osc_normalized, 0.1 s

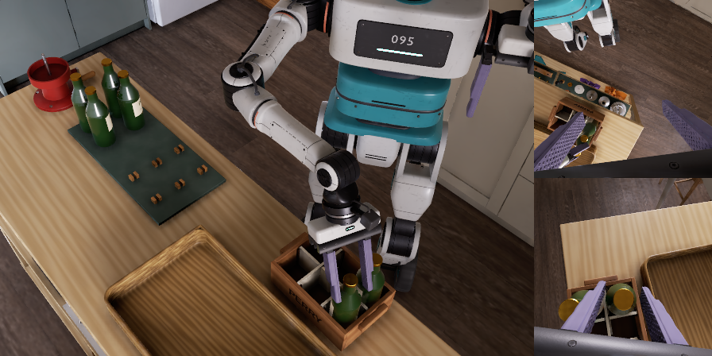R 638 -12 173, 34 25 -91, 59 -81 0, 58. L 389 207 460, 0 0 -100, 0 100 0, 128. Base. Camera 1216 -39 1140, -64 -16 -75, -24 97 0

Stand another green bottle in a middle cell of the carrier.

[-0.001, 0.003, 0.034, 0.000, 0.000, 0.000, 0.10, 0.000, 0.000, 0.000, 0.000, 0.000, 0.000, -1.00, 0.000, 0.000, 0.000]
